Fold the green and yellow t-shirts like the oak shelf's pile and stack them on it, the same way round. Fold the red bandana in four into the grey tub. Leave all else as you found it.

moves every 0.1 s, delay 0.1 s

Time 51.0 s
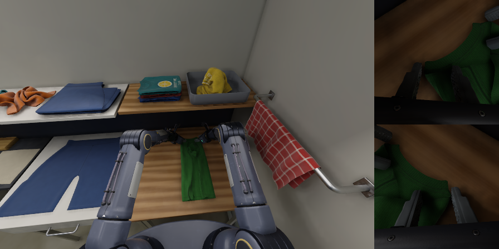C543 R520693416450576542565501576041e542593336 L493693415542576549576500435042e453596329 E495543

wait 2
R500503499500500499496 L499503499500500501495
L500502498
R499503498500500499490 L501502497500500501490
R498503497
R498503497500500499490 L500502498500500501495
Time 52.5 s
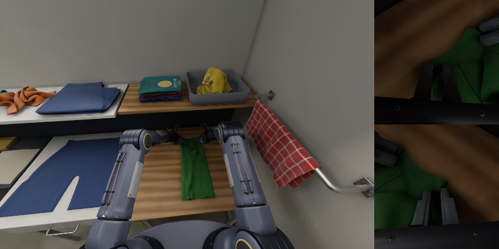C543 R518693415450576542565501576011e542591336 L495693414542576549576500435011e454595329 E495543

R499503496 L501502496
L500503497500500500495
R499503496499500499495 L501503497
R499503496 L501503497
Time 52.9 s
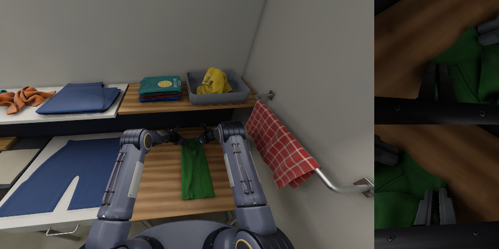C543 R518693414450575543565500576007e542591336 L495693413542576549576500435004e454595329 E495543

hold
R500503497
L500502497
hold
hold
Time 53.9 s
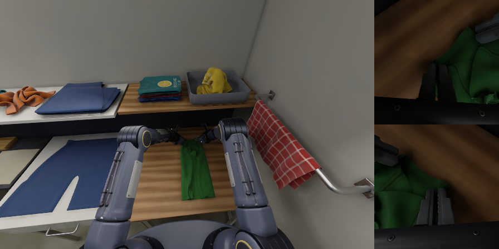C544 R518689411451577542565500576003e541585333 L496689409542577548574501433003e454589327 E495543

R503474476499499499500 L501475475501504502500
R503477473499498499500e501472486 L502477473501505502500
R503479471e502473485 L502478471501505502500
R503480470500498500500e504474484 L502479470500505502500
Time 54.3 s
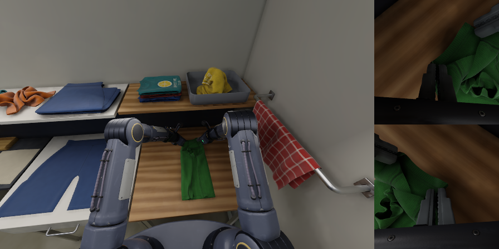C544 R519677400451578539563500578003e542572328 L497677398542578546570505428003e451576322 E495543

R503480469 L501481470500504502500
R504481469499498499500 L502481469501505503500
R504481468499498499500 L502481468501505503500
R503481469499498499500 L501481468501505502500
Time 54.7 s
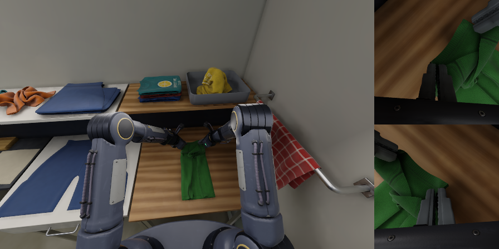C544 R521670389451578538561500579003e545561320 L497670387542579545565508425003e448564315 E495543

R504482468 L501482468501505502500
R504485468499498499500 L501485468501505502500
R504488466 L503488466501505503500
R504492466500498499500e506485482 L502492466501505503500
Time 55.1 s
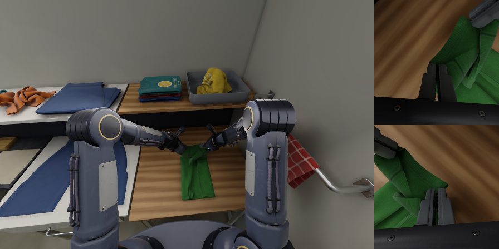C543 R522662375451579536559500581003e549551311 L498662373543579543559511420003e445555308 E495543

R504497466500498499500 L503496466501505502500
R504500466499498499500 L502501465501505502500
R504503465499498499500 L502504465501505502500
R504506464499498499500 L502506464501505503500
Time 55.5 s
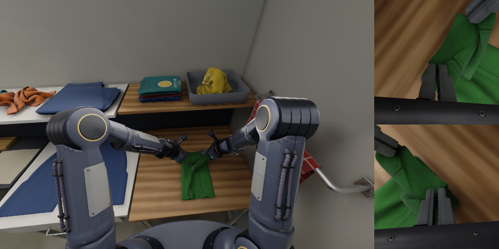C543 R524661361451580535557500582003e553545304 L499661359543580541553515416003e440551303 E495543

R504508464499498499500 L502507464501505503500
R504509465 L502509464501506503500e490504502
R503510466500498499500 L502510466501506502500e491506505
R503512467500498499500 L503512467501505502500e492510508
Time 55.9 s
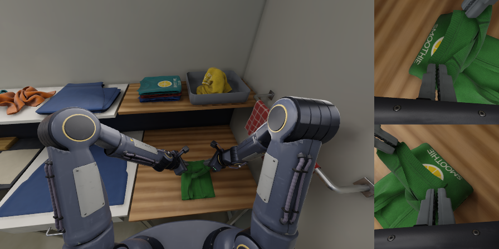C543 R525665347451581533556500583003e558544301 L500664345543581539545518413003e434552303 E495543

R503515468499498499500 L502515468501505502500e489517514
R503518469499498499500 L502519469501505502500e489522518
R501519473e480512520 L501518474501505502500e493523519
R501520476499498500500e447518527 L501519477501504502500e493525519
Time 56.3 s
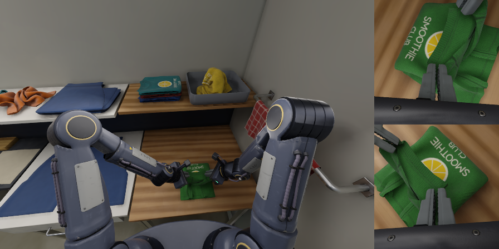C543 R527671334451581531554500584003e559545304 L501671332544582538539520410003e430558308 E495543

R501520479e416529530 L500519479501503502500e493529519
R501522481500499499500e404546529 L500522480501503502500e497532520
R502524482501499498500e408563526 L501525480501504501500e499536521
R503527482e422575521 L501528481501504501500e496544522
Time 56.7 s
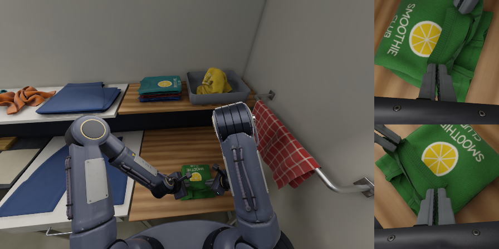C543 R527680325451582529552501585003e530558315 L502680324544582537534523409003e428570316 E495543

R502526485500499500500e445571514 L501526484e495543518
R501516490500499500500e471544507 L500516490500501501500e498526509
R501505496 Le499507503
L500500499
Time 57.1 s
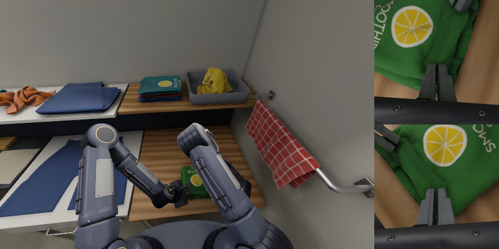C544 R528689321451582529551500586003e507583321 L502688318544582536531523408003e427586323 E495543

hold
hold
hold
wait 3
R501491498499501498500e487494488 L500492499498498501500
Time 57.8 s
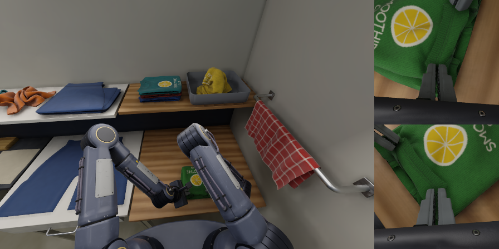C543 R528689321451582529551500586003e506584321 L502688319544582536531524408003e426586324 E495543

R502483497497503495500e474487474 L500485498496496502500
R502479496496504494500e476478469 L500480496494495503500
R502479495496504494500e483474469 L499481495494495503500
R502480494496504494500e486471467 L500480494494495503500
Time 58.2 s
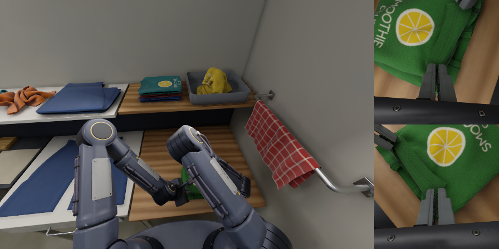C543 R528682320457586527554500584003e499578314 L502682318540586533535519408003e429577321 E495543

R502481492496504493500 L500481492494495502500
R502482489495505493500 L501481489495495502500
R502483488495504493500 L500483487495495502500
R501489491497503495500 L500489491
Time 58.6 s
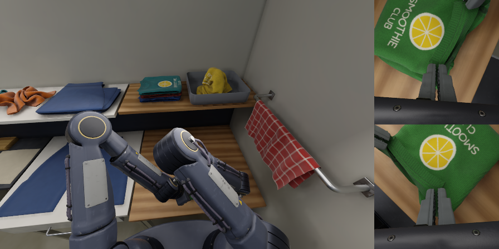C543 R529675316467591524560501580003e494567299 L502675315535589529542513410003e433564313 E495543

R501496496 L500496496
hold
hold
hold
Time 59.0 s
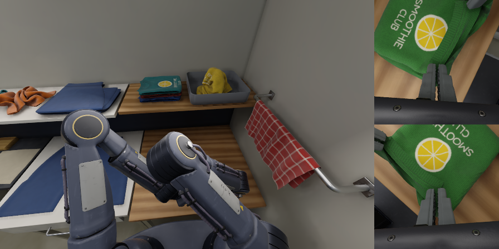C543 R529673315471593523561500579003e492563292 L502673313534590528543511410003e435559310 E495543

hold
R500499498
hold
hold
hold
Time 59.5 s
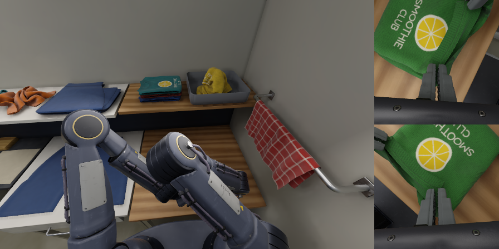C543 R529673315471593523561500579003e492563292 L502673313534590528543511410003e435559310 E495543

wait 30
R500492507501499501500 L499491507503505500500
R499483514502497502500 L499482514505510499500
R499478519502497503500 L498478519506513498500
R499479519502497502500 L498479519506514498500
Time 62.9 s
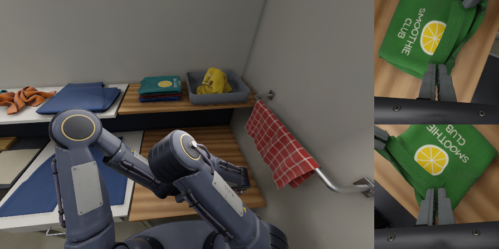C543 R529670318469592523560500580003e494560290 L502670316536589528537514408003e433556307 E495543

R500480520502498502500 L498480519506513498500
R499480521502498503500e507492496 L499481520507513498500
R499482521502498503500 L498482520507513498500
R499483521502498502500 L498482522507513498500
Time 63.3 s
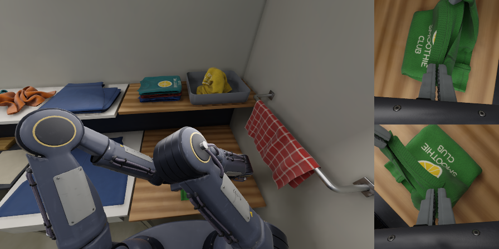C543 R528660328464590524557501582003e498554288 L501661326546584528517523404003e430548297 E495543

R499483521502498502500 L499482522507513498500
R498482523502499502500 L499482522507513497500
R498482524502500502500e504497502 L498482523507513497500e498497495
R498482524502500502500e504499503 L497483524507513497500e496500499
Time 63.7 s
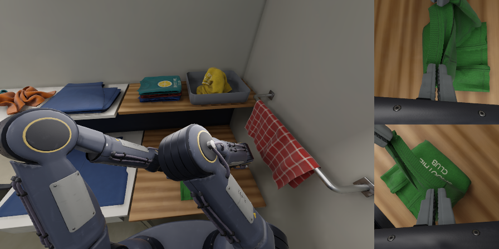C543 R527653337461588526555500584003e501552287 L500653335554580527500532405003e433543291 E495543

R499485524502500502500e505500506 L497485524507512498500e496503502
R498486526502500503500e506501508 L498487526507512498500
R498489528e505503512 L498490528505510498500
R498492531501500502500e504505515 L498492531504508498500
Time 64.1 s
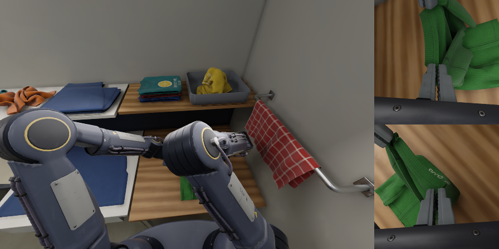C543 R526647348458586528555500584003e503552289 L499647346561575524485541410003e431544291 E495543

R497494535e504508518 L497493535
R497496534502500501500e504509518 L497496534
Re502505510 L499498519501500500500
R501500499 L501500499
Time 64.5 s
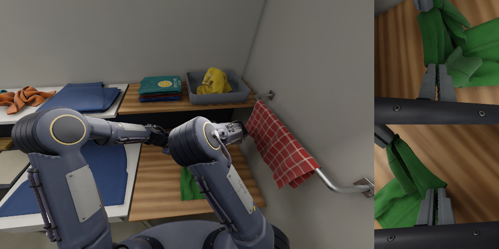C543 R525646362456585529555500584003e505555296 L498645360564574522481543412003e433547296 E495543

R502503478 L502503478
R503507465500500499500e497494487 L502506465
R504509460499500499500e495495486 L503509460
R504511461e495497488 L503512461
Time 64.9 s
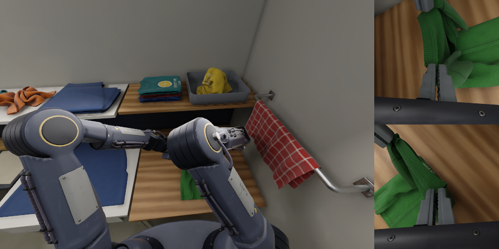C543 R526648352457585529555500584003e504553293 L499647350564573523481544412003e431547295 E495543

R503515466498500498500 L503515466
R503519470 L503519470
R502522473498500498500 L502523473
R503525475498500497500 L502526474
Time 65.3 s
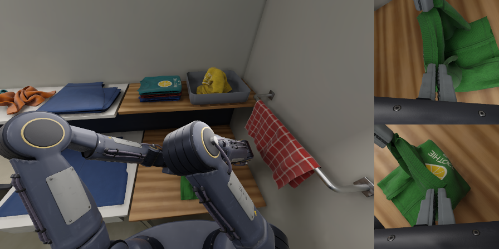C543 R527654339458587527555500583003e503552290 L500654337564573523481544412003e423549295 E495543

R502527477e492513512 L501527477
R502528479499500497500e492518516 L501528479
R502529482499500498500e493519519 L501528482
R502530484499500498500e494522522 L502530484
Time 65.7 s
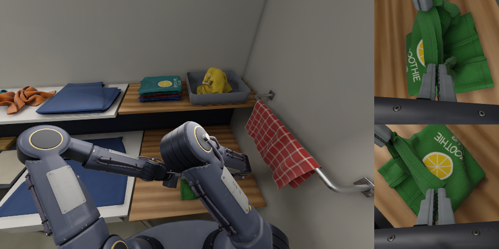C543 R528666330462589526555500583003e500557294 L500666328564573523481544412003e406570305 E495543

R502532486499500498500e494527524 L502532487
R502532489498500498500e493530523 L502532490
R502533492 L501533492
R501532495499500499500 L500532494
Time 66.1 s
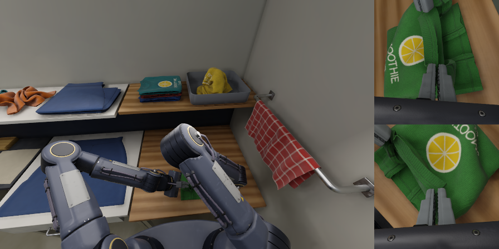C543 R528678325464590524555500583003e498568304 L501678324564573523481544412003e397593311 E495543

R501521496 L500521496
L500508498
hold
hold
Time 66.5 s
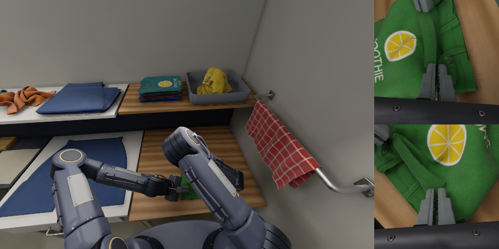C543 R528687324464590523555500583003e497576310 L501687322564573523481544412003e395606312 E495543

hold
hold
R500499501
R501499501 L501500500
hold
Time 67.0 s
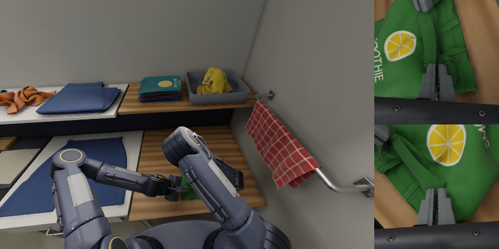C543 R528687324464590523555500583003e497576310 L501687322564573523481544412003e395606312 E495543

hold
hold
R500486504501500500500 L500486504499498500500e504479500
R499473509502500501500 L500472510497495499500e508461498
R499467513502500502500 L500467513497494499500
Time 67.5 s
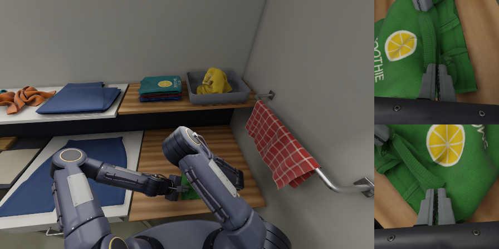C543 R529685325464590524555500583003e497574308 L501685323564573523482543412003e396603312 E495543

R499470515502501502500 L500470515497493499500
R498472518502501502500 L499472519497492499500
R498473521502501503500e506482486 L499472521496491499500
R498473525502501503500 L498473524496490499500
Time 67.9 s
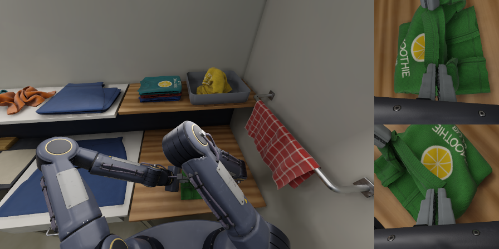C543 R528674330462589526556499583003e500562301 L501674329563574525491540409003e399586310 E495543

R498475527503501504500 L498475526496489499500
R497478529503501504500 L498479529496489498500
R498482530503501504500 L498483531495489498500e540455490
R498488531503501503500 L498489532495489498500e556453491
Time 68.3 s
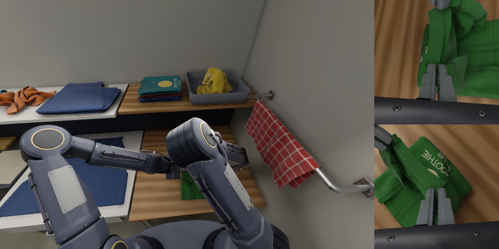C543 R527663341458586529557500582003e504556297 L500663339560574530505534406003e407569305 E495543

R498494532503502503500 L498492533497489498500e561461493
R497498533503502504500 L498496533497489499500e552477499
R496500534503501504500 L497499535496489499500e540490503
R497501535503501503500 L496502535495489498500e533498507
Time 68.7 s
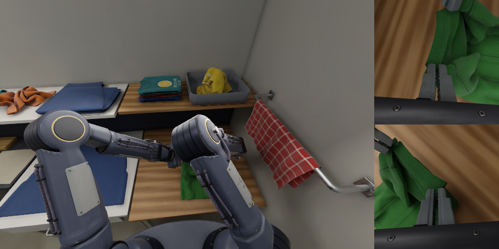C543 R525659356455582534559500581003e506558301 L499659354557574535522527406003e429553303 E495543

R497501535503501503500 L496503535496489498500e529503509
R497501534503502503500 L497502534496489498500e526505510
R497503532503501503500 L497502533496489498500
R497505532502501502500e504517517 L497505532497489498500
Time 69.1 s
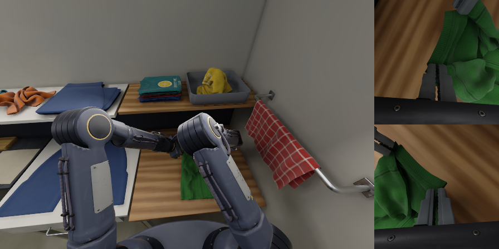C543 R524660369452579537560499580003e509562308 L498660367554575538535521409003e442553305 E495543

R497507530501501501500e502519517 L497508530497490498500
R497511530e502521517 L497513530497490498500
R497515529501502501500e504522518 L497515530497490498500
R498519528 L498519528496490497500
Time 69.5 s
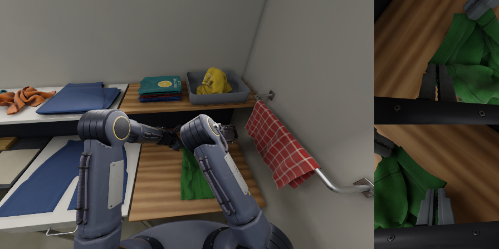C543 R522663385450577539561500579003e510570315 L496663383550576542550514415003e450559311 E495543

R498519528501502500500 L498519527497489497500
R498519527 L498520527497490498500
R497519527 L497520527497490498500
R498520526500501500500e506528516 L498520526497492498500
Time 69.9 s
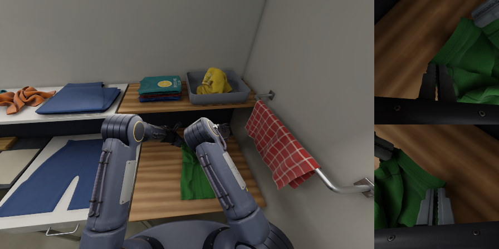C544 R521671397451577541563500578003e512579322 L496672395546576545563508423003e456568317 E495543

R498521525e506530515 L497521525498492498500
R498523524501501500500e507529513 L497523524498493498500
R498524523501501500500e510529513 L498524522499493498500
R498525521e510530512 L498525520499494498500
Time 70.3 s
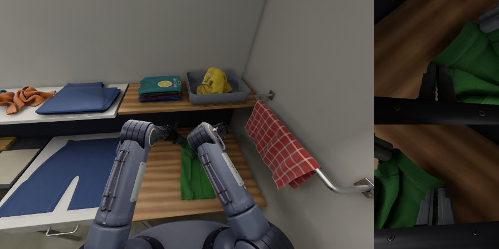C544 R520681407451577541564500577003e515590328 L495681405544577547571503430003e462580323 E495543

R498525517500501500500e508529509 L498525517499495499500
R499516510 L499516510
hold
hold
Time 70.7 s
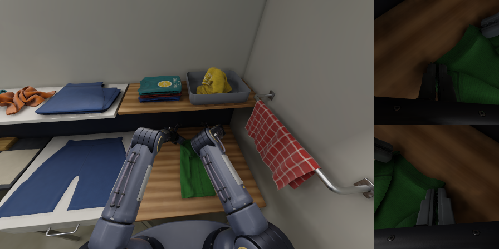C544 R520691415451577541564500576003e519601332 L494691412542577548575500434003e465592326 E495543

hold
L499500499
hold
L499500499
L499500499
L499500499500499500500
hold
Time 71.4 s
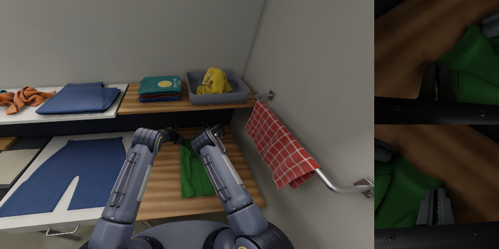C544 R520690415451577541565500576003e519601332 L494691413542577548576500434003e464592327 E495543

hold
L499499499
Re509494502
Re518487504
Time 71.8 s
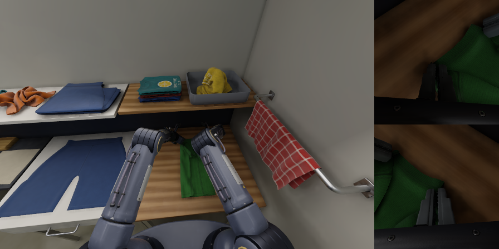C544 R520691415451577541565500576003e519601332 L494691413542577549576500435003e465592326 E495543

Re523484504
Re525486504
Re524488503
Re525490503
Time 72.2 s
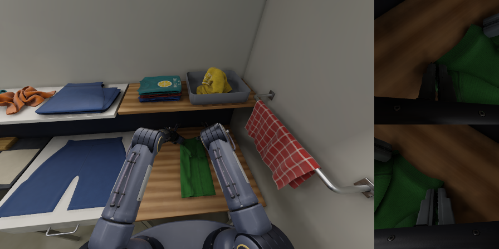C544 R520690415451577542565500576003e527595334 L494691413542577549576500435003e465592326 E495543

Re525492503
hold
hold
hold
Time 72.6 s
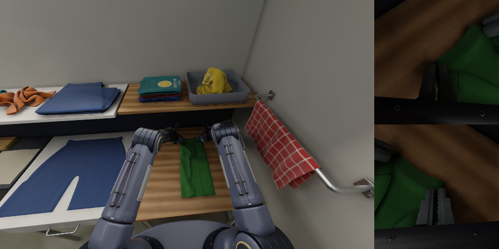C544 R520690415451577542565500576003e536591335 L494691413541577549576500435003e464592326 E495543

hold
R500500499501500500510 L499500499500500500510
R501501500 L499500500
R502501501 L497500501
